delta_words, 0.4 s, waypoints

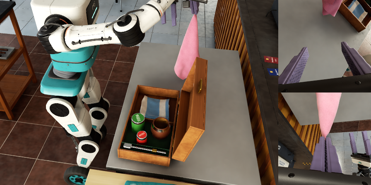R 244 569 1103, 27 81 52, -89 0 46, 2. L 166 766 1346, 6 72 -69, -71 -46 -54, 78. Base. Camera 973, 0 69 72, 100 0 0

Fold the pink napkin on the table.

R left 1 tipaway 0 open 2 L left 6 down 1 near 61 tipaway 4 ccw 10 tipright 10 close 11 B500500500
